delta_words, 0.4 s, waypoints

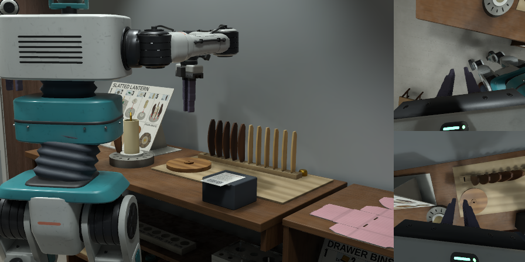R -30 276 1850, -1 100 0, 52 0 -86, 22. L -613 174 1658, 0 100 0, 92 0 -39, 30. Base. Camera 482, 0 19 98, 100 0 0

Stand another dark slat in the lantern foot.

R right 86 down 24 near 4 ccw 16 tipright 1 L right 0 tipaway 0 B500500500
